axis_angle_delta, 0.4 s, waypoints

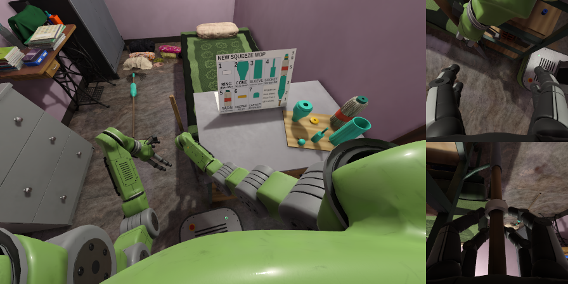R 650 50 636, 61 5 -79, -8 100 0, 35, tips 18 -26 146, 18 25 146, -18 6 145, -18 -5 145. L 469 166 799, 14 -39 -91, -95 -32 -1, 126, tips 18 74 147, 18 -74 147, -18 -74 147, -18 74 147. Base. Camera 100 -14 1459, 50 -12 -86, -23 -97 0

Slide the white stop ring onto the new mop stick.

right position: 0.1 0.0 -1.2; rotation: -0.79 0.11 0.60 0.1; gripper: 2.1; thumb: 0.0 1.2 -0.3; index: 0.0 -1.6 -0.5; middle: 0.0 -1.4 -0.7; ring: 0.0 1.4 -0.7
left position: 0.0 0.0 0.0
base: 0.0 0.0 0.0
